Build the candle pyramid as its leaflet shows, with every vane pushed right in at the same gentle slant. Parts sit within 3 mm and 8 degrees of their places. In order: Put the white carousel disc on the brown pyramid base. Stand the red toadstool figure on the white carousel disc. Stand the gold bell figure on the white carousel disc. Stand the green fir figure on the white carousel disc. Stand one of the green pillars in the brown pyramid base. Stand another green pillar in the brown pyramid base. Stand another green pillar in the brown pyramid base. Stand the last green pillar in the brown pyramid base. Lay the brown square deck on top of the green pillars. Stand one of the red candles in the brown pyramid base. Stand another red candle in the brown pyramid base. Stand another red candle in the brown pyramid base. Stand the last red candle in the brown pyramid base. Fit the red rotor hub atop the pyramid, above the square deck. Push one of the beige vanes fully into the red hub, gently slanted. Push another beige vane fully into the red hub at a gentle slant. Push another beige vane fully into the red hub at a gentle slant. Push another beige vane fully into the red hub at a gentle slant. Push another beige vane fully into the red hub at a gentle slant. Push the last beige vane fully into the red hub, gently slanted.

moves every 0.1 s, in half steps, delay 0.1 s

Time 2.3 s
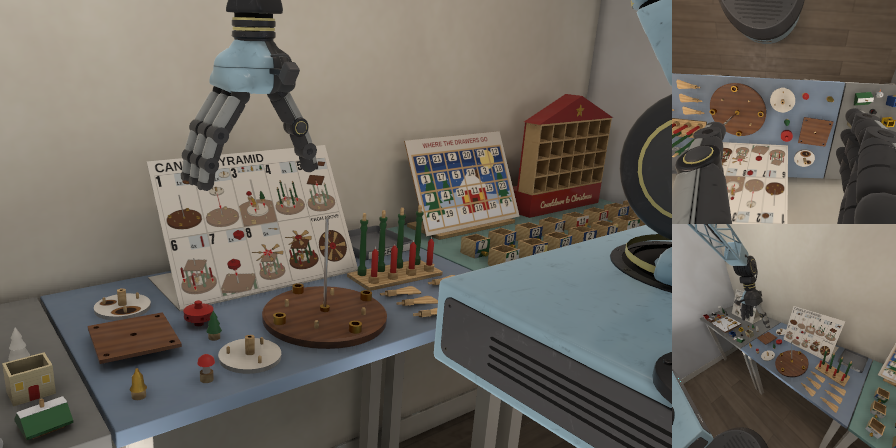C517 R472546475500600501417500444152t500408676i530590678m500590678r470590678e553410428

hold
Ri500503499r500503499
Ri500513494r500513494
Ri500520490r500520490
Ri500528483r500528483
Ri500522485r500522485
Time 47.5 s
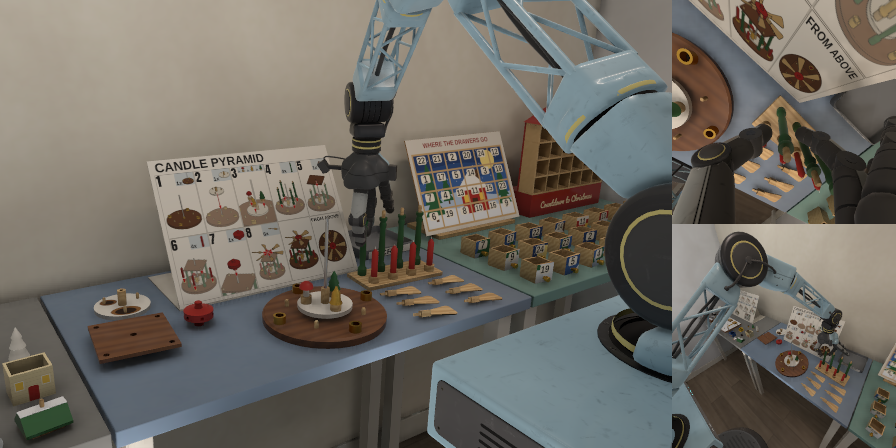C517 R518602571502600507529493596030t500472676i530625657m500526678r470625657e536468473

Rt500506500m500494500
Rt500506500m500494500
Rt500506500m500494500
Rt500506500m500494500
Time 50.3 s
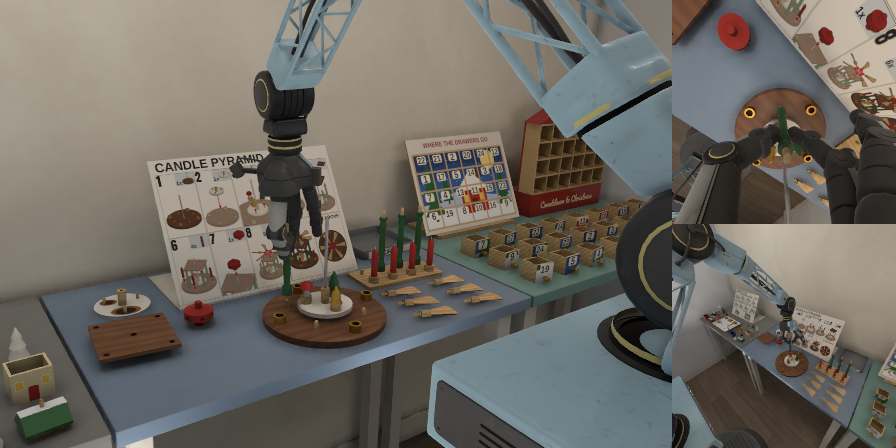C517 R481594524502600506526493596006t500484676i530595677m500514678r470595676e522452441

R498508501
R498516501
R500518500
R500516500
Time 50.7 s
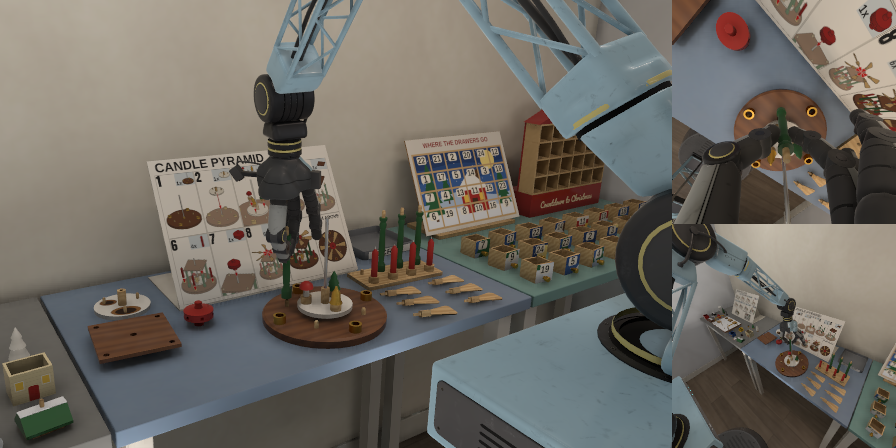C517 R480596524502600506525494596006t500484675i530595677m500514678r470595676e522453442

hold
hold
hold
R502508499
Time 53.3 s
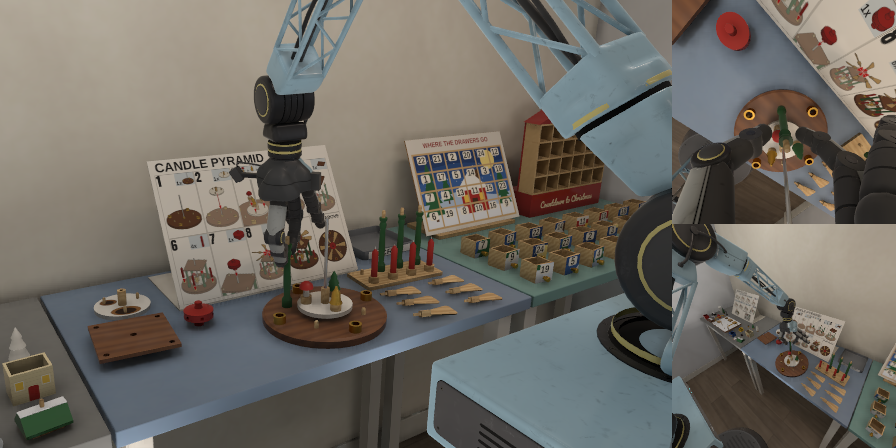C517 R480592523501600507526493596031t500472676i530623658m500526678r470622660e524450440

R540440541500498500500
R570466575i500503497
R586488596497498499500
R588498595498496501500r500504496
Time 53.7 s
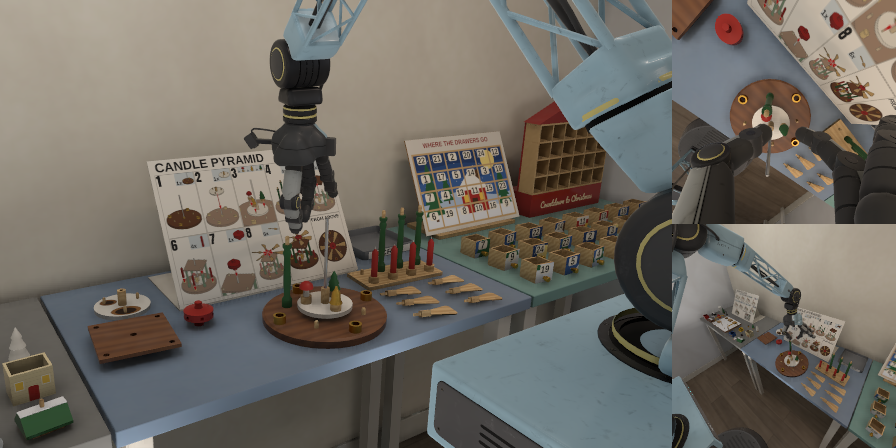C517 R491581534501600507525493597031t500472676i530622659m500526678r470622659e532448445

R587502593500496500500
R588504595
R586504596502498499500
R584506592
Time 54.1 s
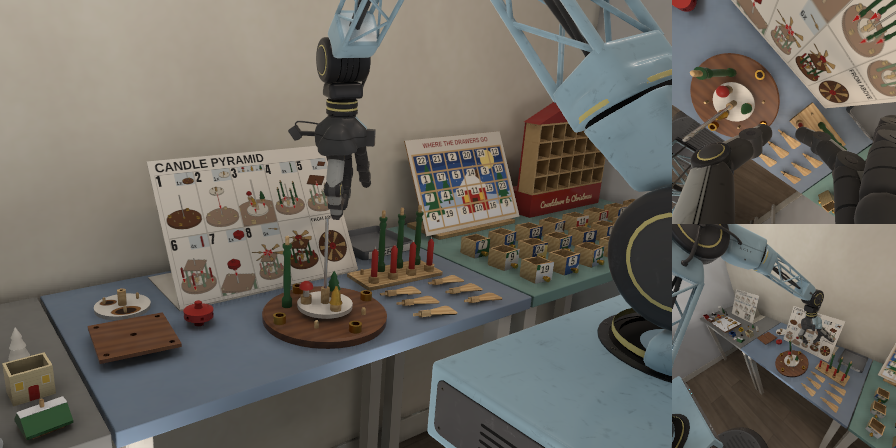C517 R509581554501600506522494597031t500472676i530622659m500526678r470622659e538453458

R582506589
R575510581500498500500
R556518560
R534524538
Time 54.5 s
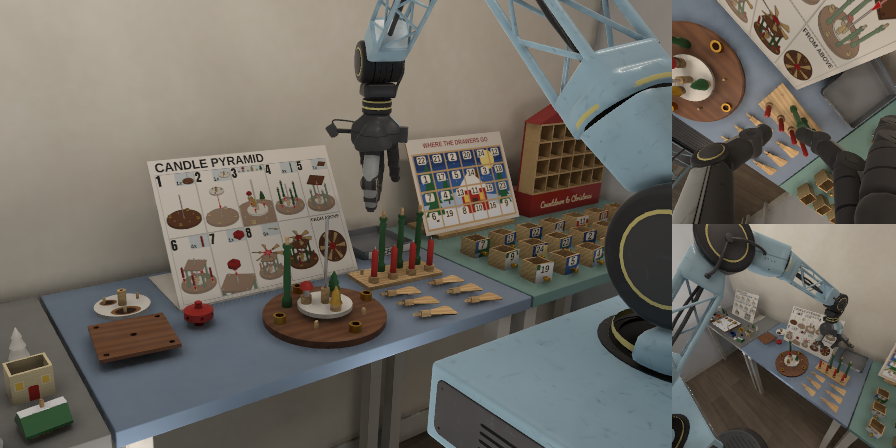C517 R524583571501600506521494598031t500472676i530622659m500526678r470622659e543459468

R514516515
R503506505503500501500
R499500498
hold
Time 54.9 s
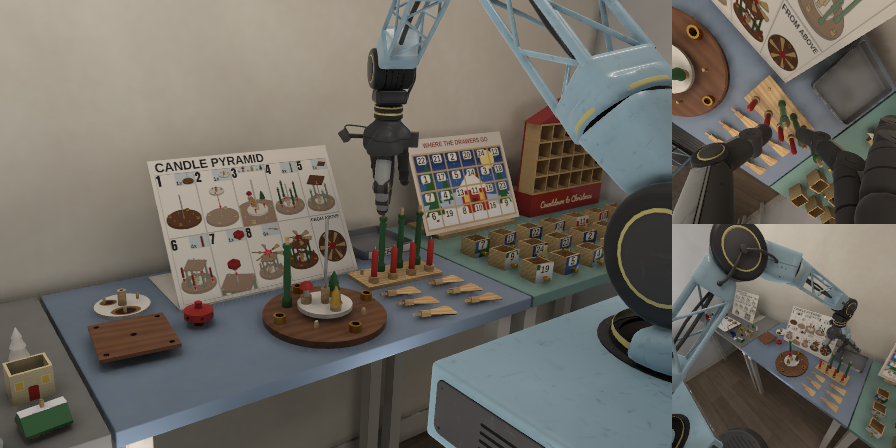C517 R529586576501600506521494598031t500472676i530622659m500526678r470622659e545462473

hold
hold
R501522502
R502544503e487522514
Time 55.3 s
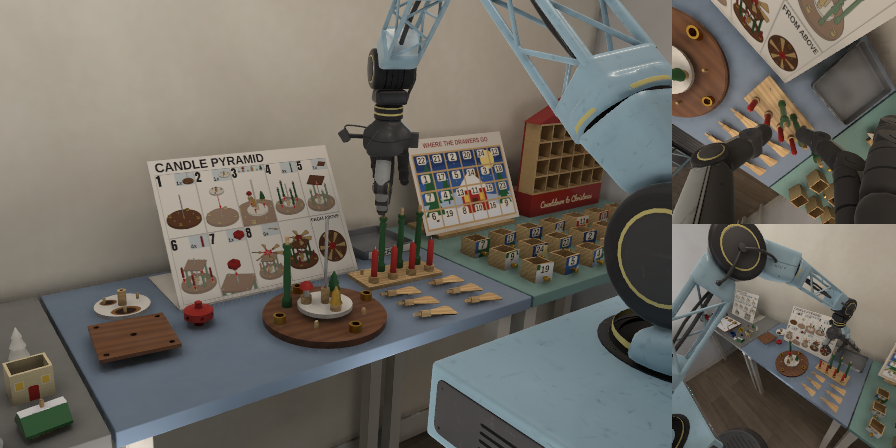C517 R529586576501600507521493598031t500472676i530622659m500526678r470622659e545462472

R502558503
R500554504
R502546503502500499500
R501538502
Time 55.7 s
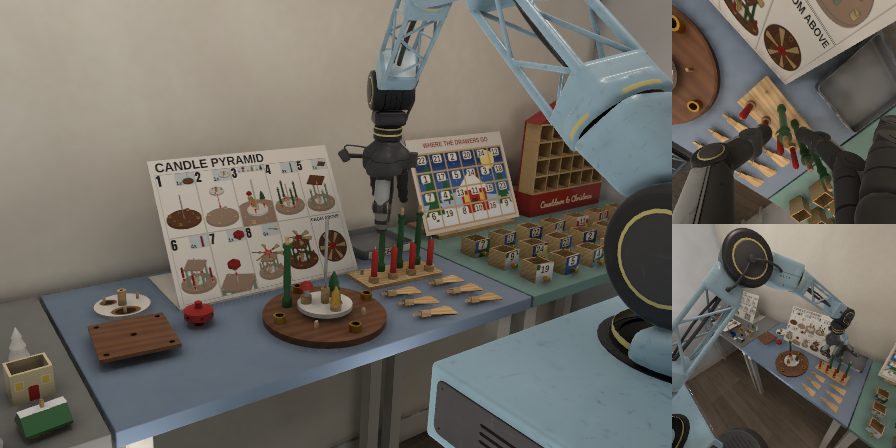C517 R529599577501600507521493598031t500472676i530622659m500526678r470622659e543468477

R500522500
R500506500
hold
hold
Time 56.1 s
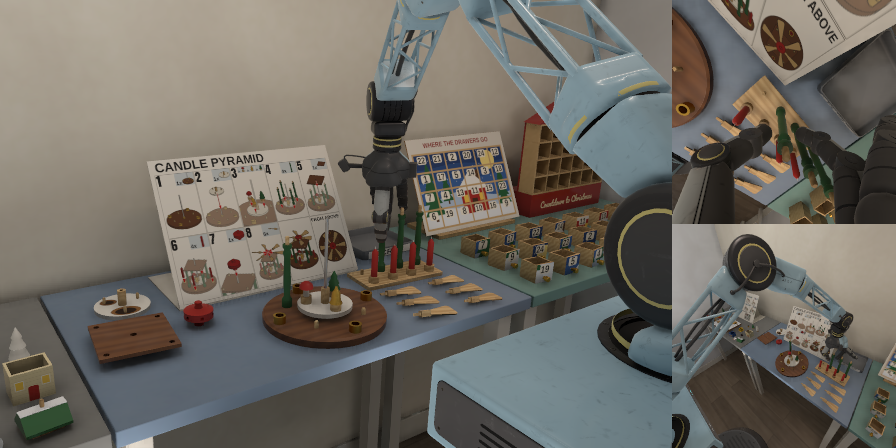C517 R529602577501600507521493598031t500472676i530622659m500526678r470622659e542469478

Rt500502500i500503498m500499500r500503498
Rt500505500m500495500
Rt500505500
Rt500505500m500495500
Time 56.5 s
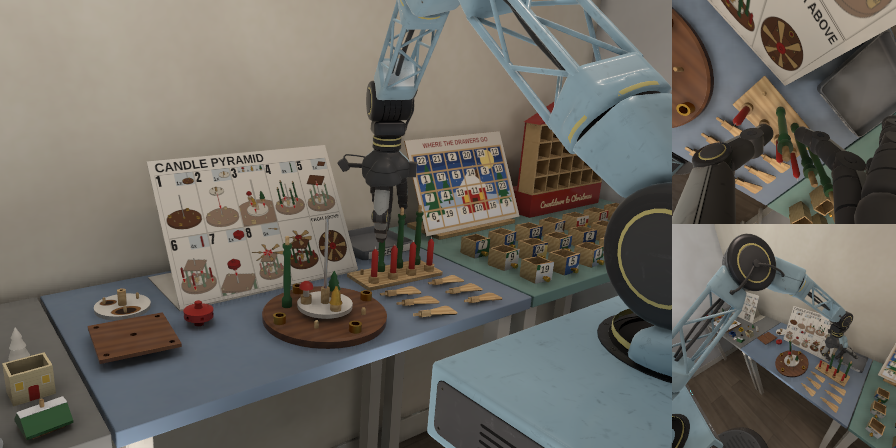C517 R529602577501600507521493598026t500474676i530624658m500524678r470624658e542469478

Rt500505500m500495500
Rt500505500m500495500
Rt500505500m500495500
Rt500505500m500495500
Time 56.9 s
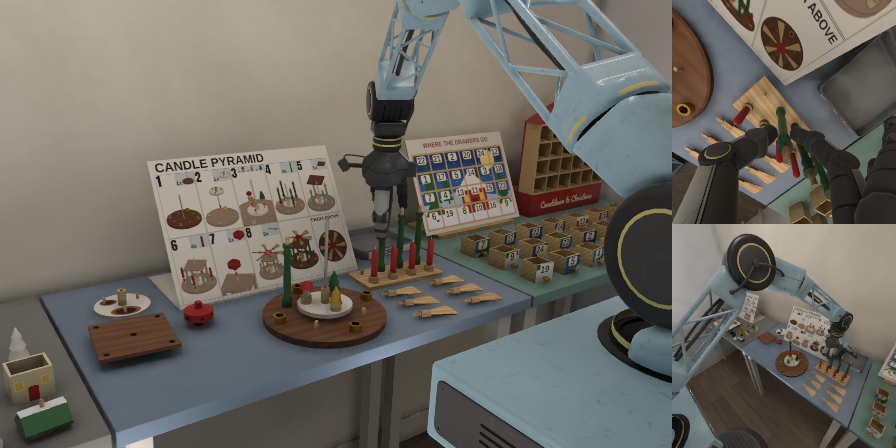C517 R529602577501600507521493598014t500480676i530625657m500518678r470625657e542469477

Rt500505500m500495500
Rt500502500m500499500
Rt500504498i500498502m500493497r500498502
Rt500509496i500493506m500485493r500493506
R500498500t500513494i500493506m500479490r500493506
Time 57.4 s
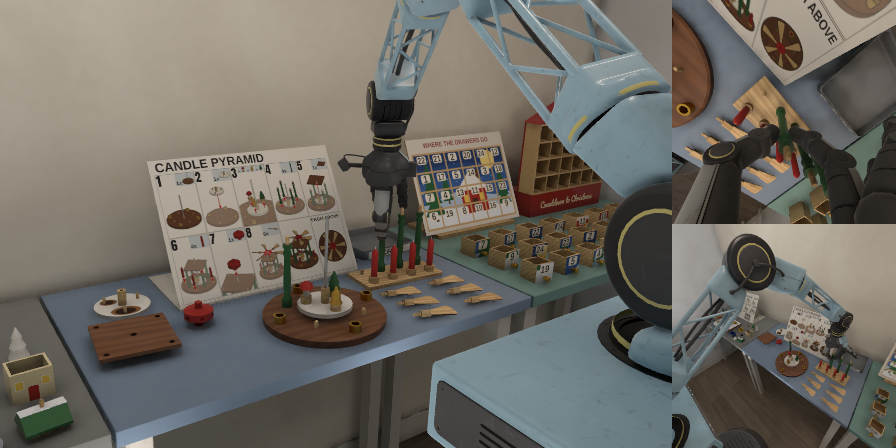C517 R529602577501600507521493598008t500483676i530624658m500515678r470624658e542469477

R500480500i500492506r500492506
R499456498i500492506r500492506
R498428492500502500500i500492506r500492506
R496410481500506500500i500492505r500492505
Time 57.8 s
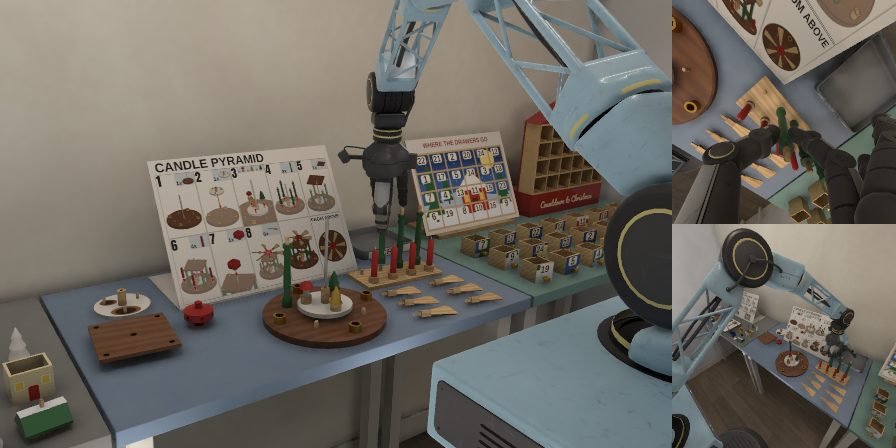C517 R529596577501600507521493598006t500484675i530614665m500514677r470614666e543467476

R489404453500514500500i500492505r500492505
R480412422499524498500i500492505r500492505
R472434396497530499500i500492505r500492505
R468458382497536499500i500492504r500492504
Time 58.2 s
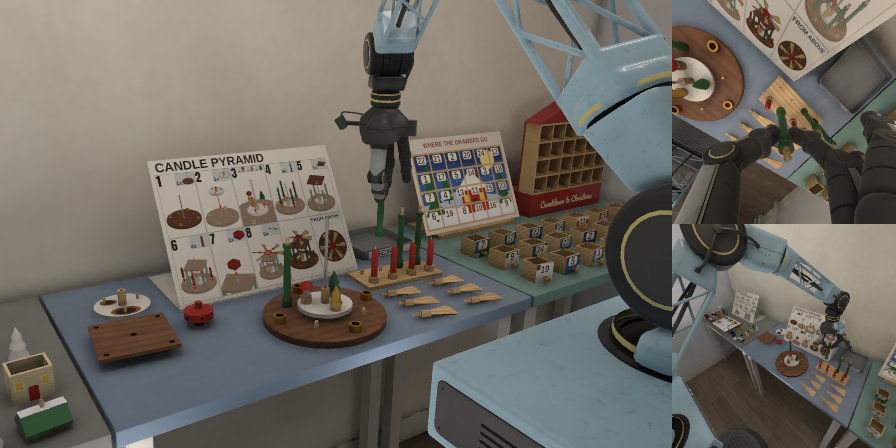C517 R526576565502600507534492594006t500484675i530604672m500514677r470604672e543455463

R467478376497538499500
R463486373499538498500
R466490374499538498500i500496501r500496501
R466490371497538499500
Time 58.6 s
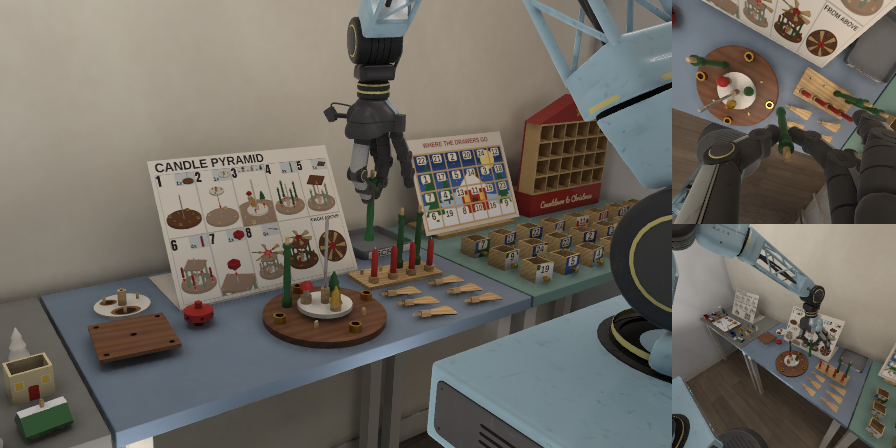C517 R519572538503600507558493581006t500484675i530597675m500514677r470597675e541442442

R465492372497540499500
R463492373497540499500
R463498378497538499500
R462506388497536499500
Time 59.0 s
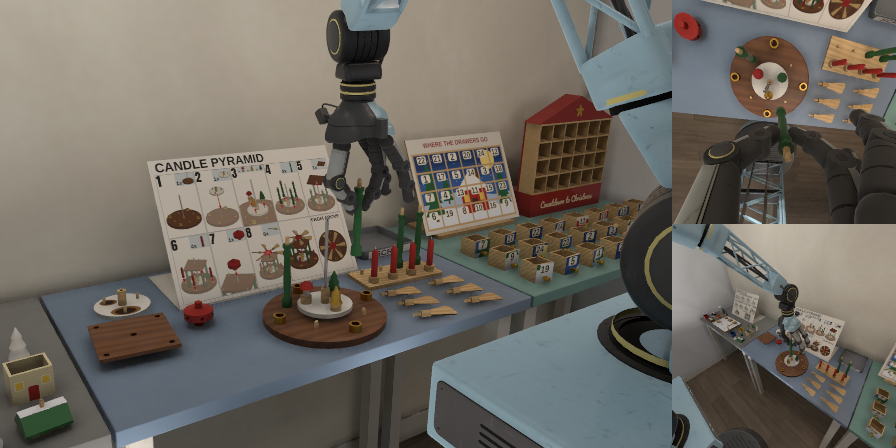C517 R511570511505600505579493561006t500484675i530594676m500514677r470594676e542434423

R458526409499532498500
R454544434499528498500
R459558473497518499500
R467562508497508499500
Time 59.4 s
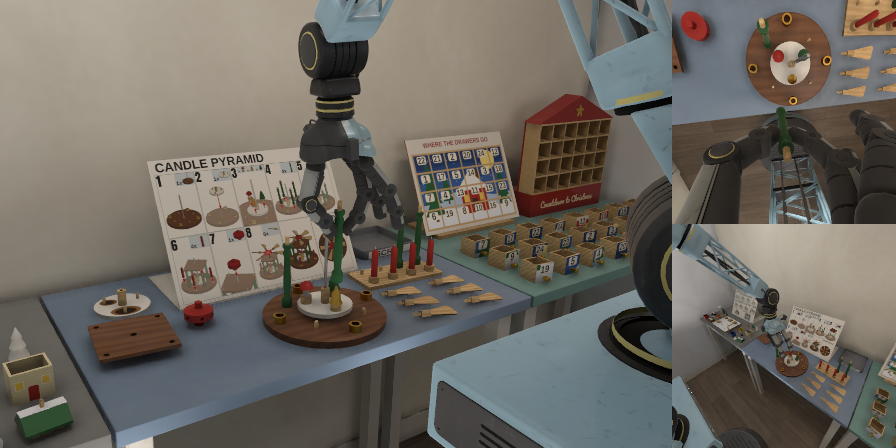C517 R503576494506600504591493542006t500484675i530594676m500514677r470594676e539432413

R477562528
R479560531
R480554530
R485544525501500502500
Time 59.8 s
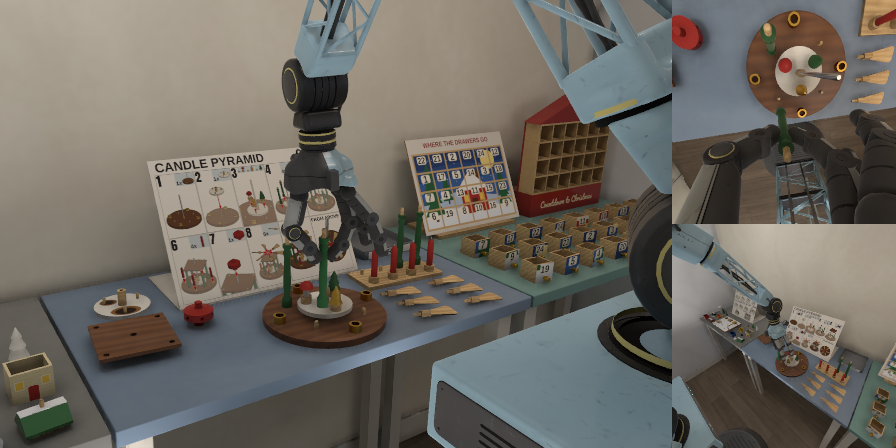C517 R497590499507600502591493540006t500484675i530594676m500514677r470594676e527440421

R490526515
hold
hold
hold
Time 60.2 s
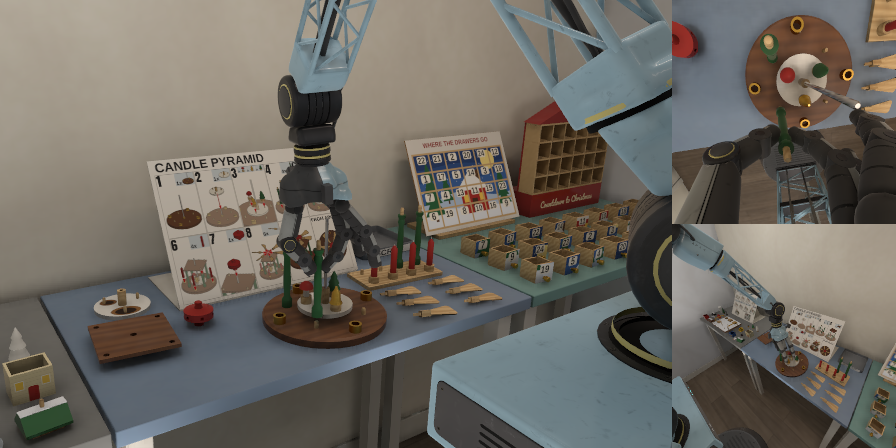C517 R495594502506600502591493540006t500484675i530594676m500514677r470594676e523444425

R500506500
R498514501502502499500
R498518501
R499516498
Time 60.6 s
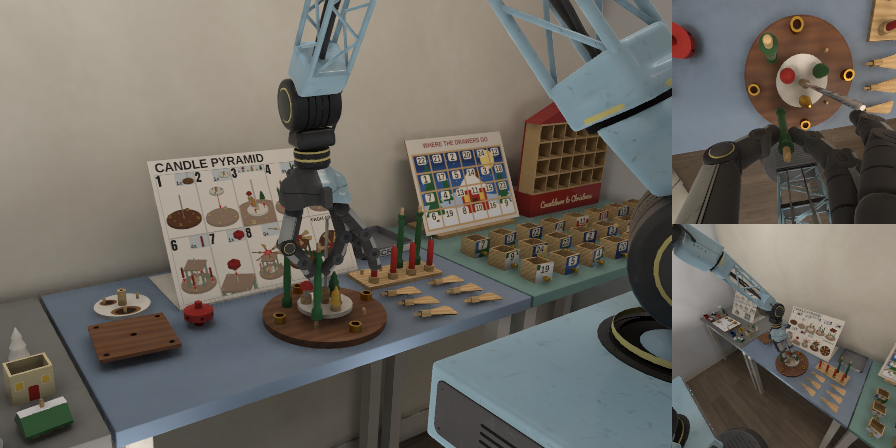C517 R495596502507600503592493539006t500484675i530594676m500514677r470594676e522445425

hold
hold
R500500500
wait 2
R501504502
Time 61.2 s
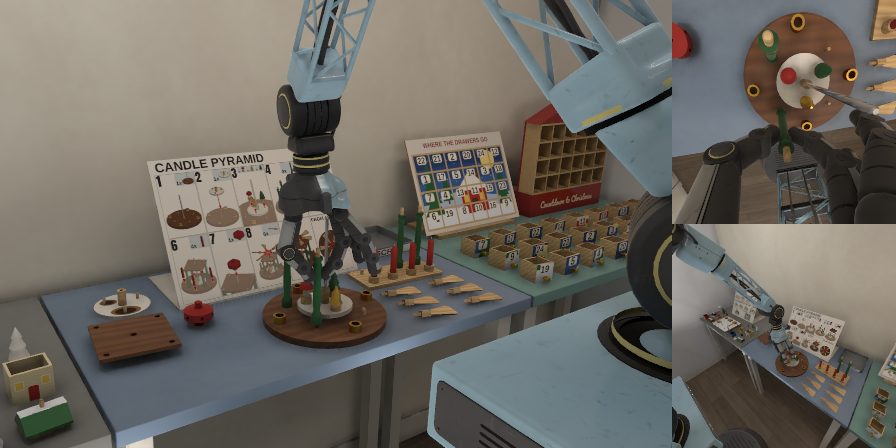C517 R495598502507600503592492539006t500484675i530594676m500514677r470594676e521446426

R501510502
R500514500498498501500
R500512500
hold
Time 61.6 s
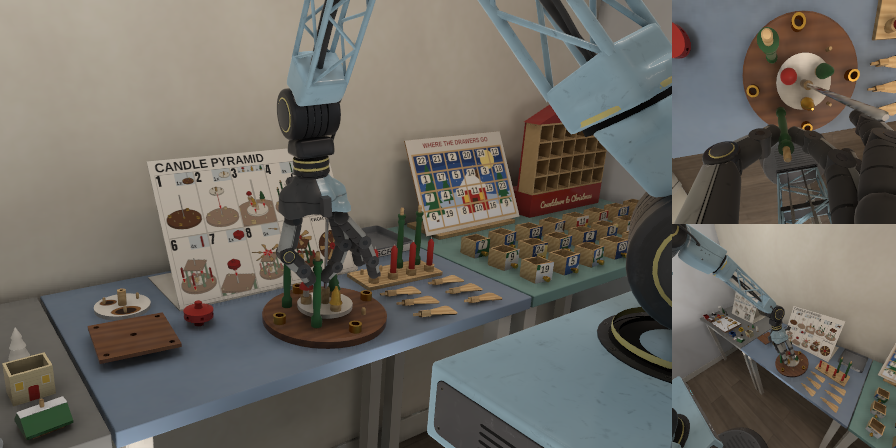C517 R495600502506600503591493540006t500484675i530594676m500514677r470594676e520447428

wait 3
Rt500506498m500490497
R500502500t500501500m500499500
Rt500499500m500501500
hold
Rt500499499m500500499
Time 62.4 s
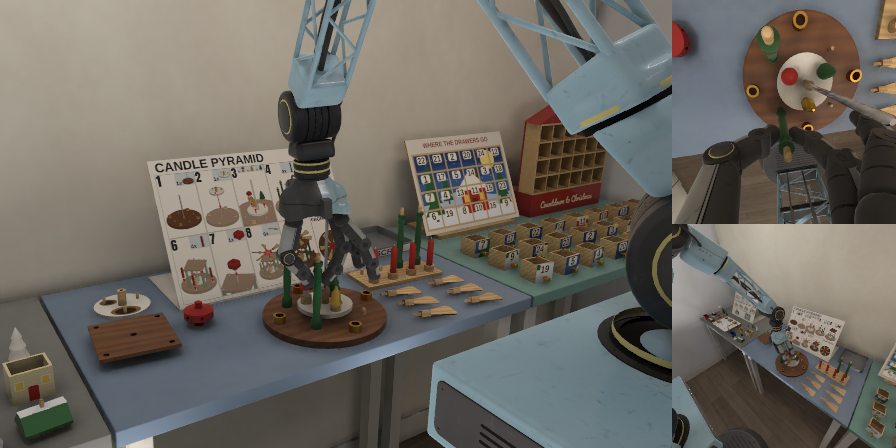C517 R495600502506600503591493540009t500483676i530594676m500516678r470594676e520447428

Rt500498500i500502499m500500499r500502499
Rt500494500i500506498m500505500r500506498
Rt500489500i500517491m500510500r500517491
Ri500518490r500520489
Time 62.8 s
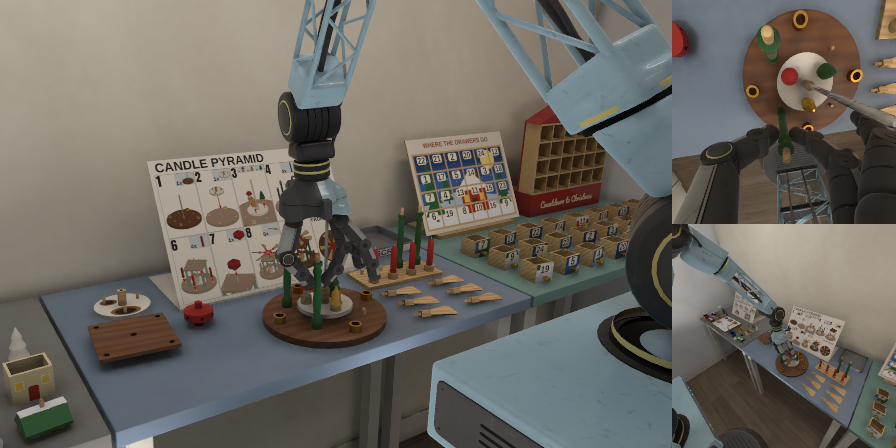C517 R495601502506600503591493540015t500479675i530598674m500518677r470598674e520447428

Rt500494500i500516490r500519488
Ri500513491m500502501r500513490
Ri500511492r500509493
R500486500i500508494r500506495
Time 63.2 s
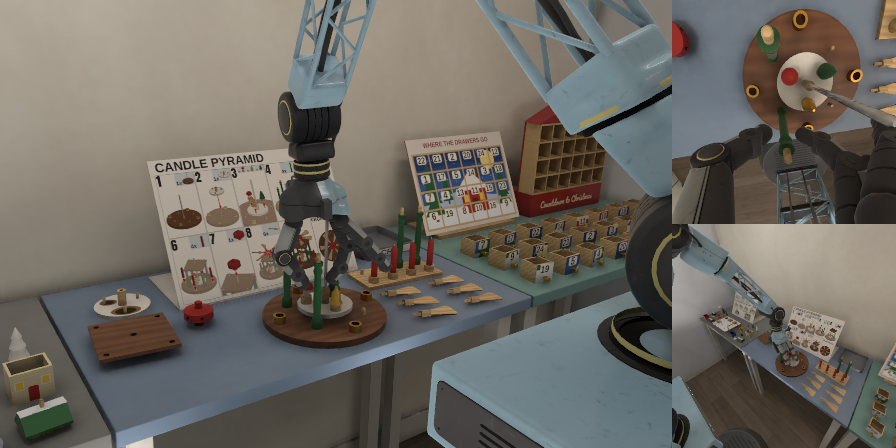C517 R495601502506600503591493540031t500472675i530618662m500526678r470620661e520447428

R497462499
R496436498
R496420498i500501499
R499408505500498500500r500501499
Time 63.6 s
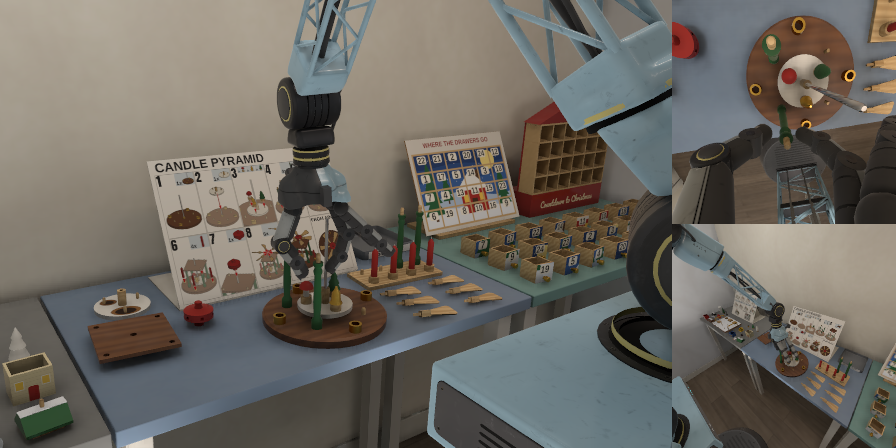C517 R495591502506600503592493540031t500472675i530623658m500526678r470624658e525442422

R504398519499494498500
R520408542499486498500i500502498
R537436571499478498500
R551470595499470498500
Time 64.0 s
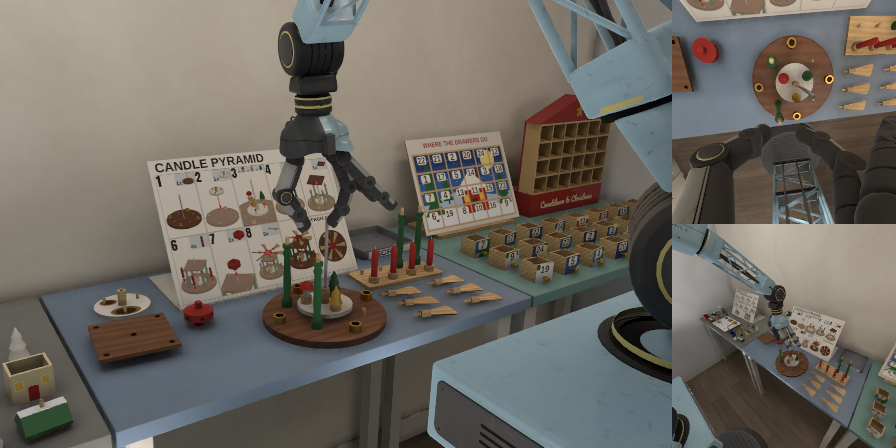C517 R497571508506600504588493546031t500472675i530623659m500526678r470623658e534437421

R559498605498468501500r500502498
R561514604498468501500
R563520604500468500500
R561524604502468499500
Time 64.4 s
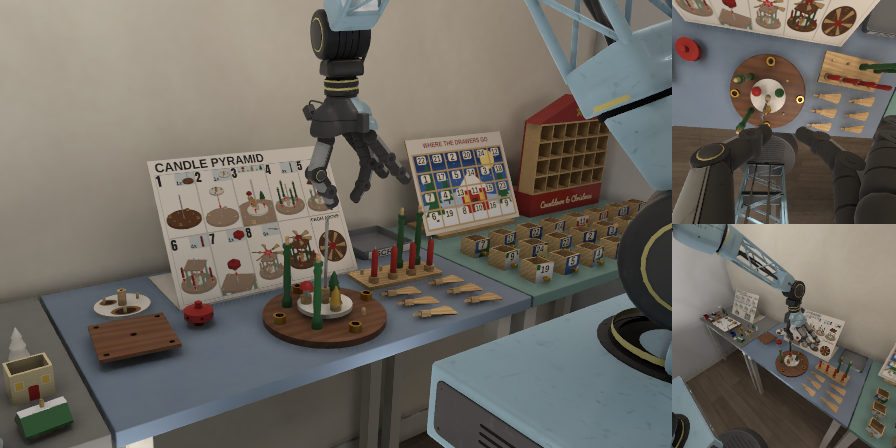C517 R508570527505600504577494564031t500472675i530623659m500526678r470623659e536440433

R560524602503468501500
R561522604501468502500
R561522604501468502500
R560526602501468502500
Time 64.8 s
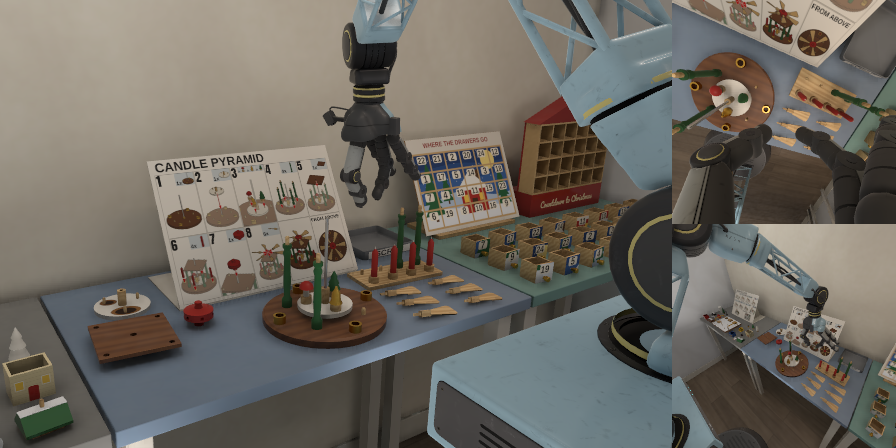C517 R522575552505600505556494582031t500472675i530623659m500526678r470623659e540449454

R559526597503470501500
R557524597503470501500
R554524591503472501500
R543528574501478502500
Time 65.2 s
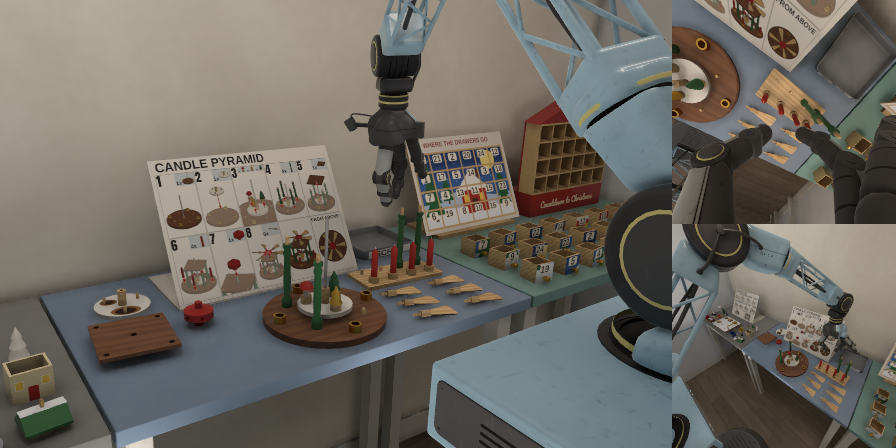C517 R533580571503600506538494592031t500472675i530623659m500526678r470623659e545456466

R529532550501484502500
R513526527503492501500
R503512510
hold
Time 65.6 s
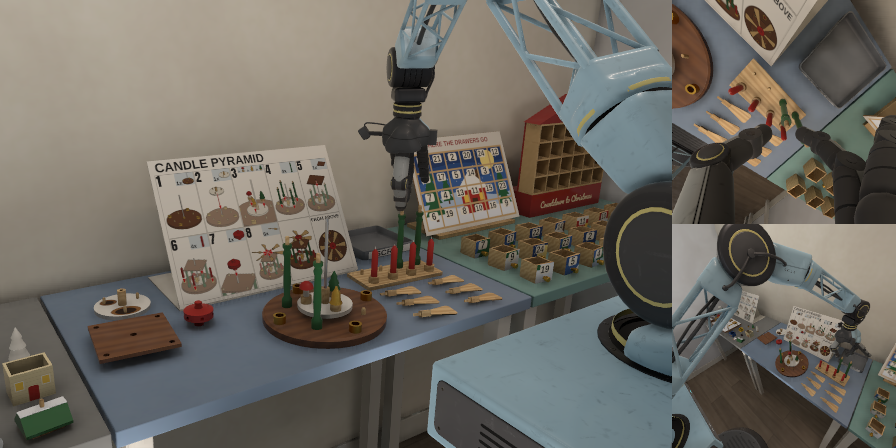C517 R540586583502600506527494596031t500472675i530623659m500526678r470623659e550464477

hold
hold
R500522500
R501544502
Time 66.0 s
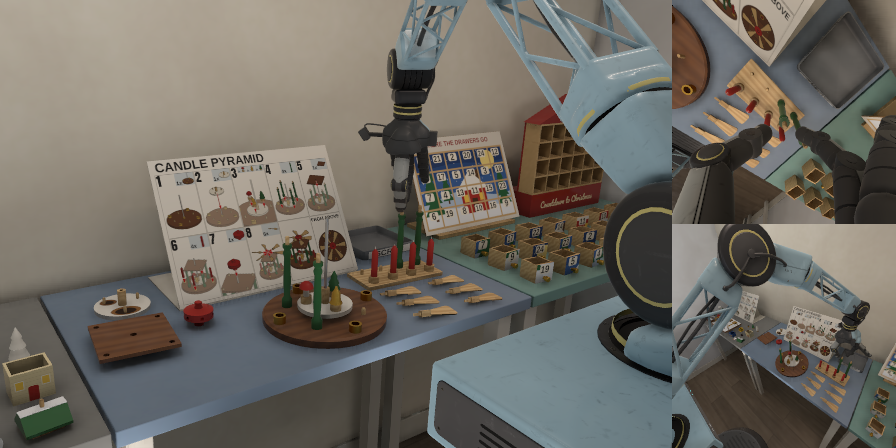C517 R540586583502600507527493596031t500472675i530623659m500526678r470623659e550464477

R501558502500498500500
R501556502
R501548502e490522515
R501540502e491518512
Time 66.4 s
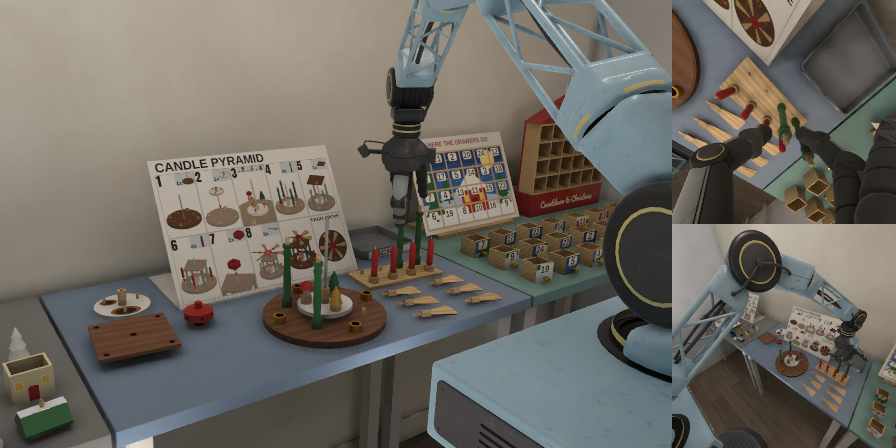C517 R540598583502600507526493596031t500472675i530623659m500526678r470623659e548470481

R500520500e497510506
R500506500501500502500e501502502
hold
hold
